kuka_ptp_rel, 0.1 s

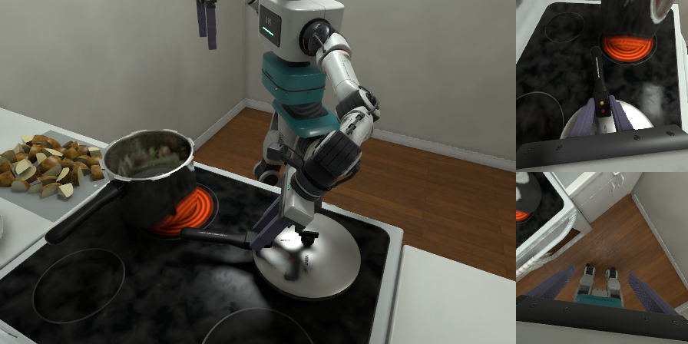R joints 128 7 -92 83 -53 97 -102, 372 30 276, 0 0 -100, 0 -100 0, 128. L joints 34 72 4 45 78 -95 -67, 426 699 66, 43 -22 -87, -46 -89 0, 36. Torso joints 385. Camera 594 1130 599, -28 -74 -62, -94 33 2

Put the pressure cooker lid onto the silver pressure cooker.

L: PTP_REL {A1 0.71, A2 0.09, A3 -0.32, A4 -0.01, A5 -0.18, A6 -0.36, A7 0.14}
L: GRIP(25.6)
